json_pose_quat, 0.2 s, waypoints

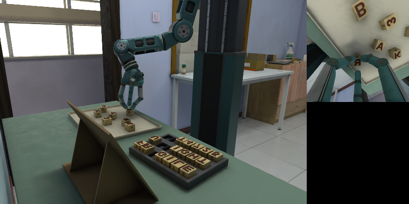R 358 -141 54, 10 -9 -99, 32 -94 12, 33, tips 0 -15 153, 14 8 153, -37 21 153. Base. Camera 960 600 332, -69 -68 -27, -70 71 1
{"arm": {"position": [0.358, -0.141, 0.054], "rotation": [0.053, 0.984, 0.167, 0.044], "gripper": 0.033, "thumb": [0.000, -0.015, 0.153], "index": [0.014, 0.008, 0.153], "middle": [-0.037, 0.021, 0.153]}, "base": [0.000, 0.000, 0.000]}

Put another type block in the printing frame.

{"arm": {"position": [0.359, -0.141, 0.049], "rotation": [0.053, 0.984, 0.166, 0.044], "thumb": [0.000, -0.016, 0.152], "index": [0.015, 0.008, 0.153], "middle": [-0.036, 0.021, 0.153]}}
